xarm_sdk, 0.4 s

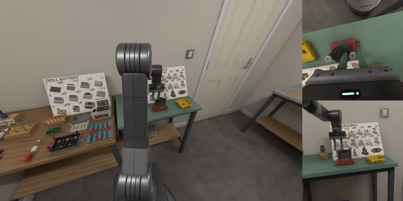R 537 -226 967, 0 0 -100, 6 100 0, 30. Base. Camera -84 -23 1427, 78 -21 -59, -26 -97 0
arm.set_servo_cartesian([536.7, -226.3, 966.9, -180.0, 0.0, 176.6])
arm.set_gripper_position(233)
base.move(0.0, 0.0, 0.0)

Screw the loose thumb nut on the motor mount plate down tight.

arm.set_servo_cartesian([536.6, -225.9, 966.6, -180.1, -0.1, 206.3])
